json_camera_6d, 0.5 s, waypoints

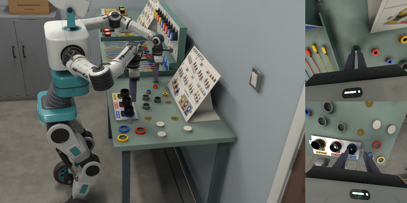R -101 -27 1635, -4 86 50, 19 50 -84, 60. L 20 -148 2064, -5 86 50, 19 50 -84, 10. Base. Camera 937, 5 -86 -50
{"right": {"position": [-0.101, -0.027, 1.635], "rotation": [0.981, -0.057, 0.183, 0.187, 0.503, -0.844], "gripper": 0.060}, "left": {"position": [0.020, -0.148, 2.064], "rotation": [0.981, -0.052, 0.186, 0.187, 0.502, -0.845], "gripper": 0.010}, "base": [0.000, 0.000, 0.000]}

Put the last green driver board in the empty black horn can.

{"right": {"position": [-0.101, -0.027, 1.635], "rotation": [0.981, -0.057, 0.184, 0.187, 0.503, -0.844], "gripper": 0.060}, "left": {"position": [0.017, -0.181, 2.036], "rotation": [0.981, -0.053, 0.186, 0.187, 0.501, -0.845], "gripper": 0.000}, "base": [0.000, 0.000, 0.000]}
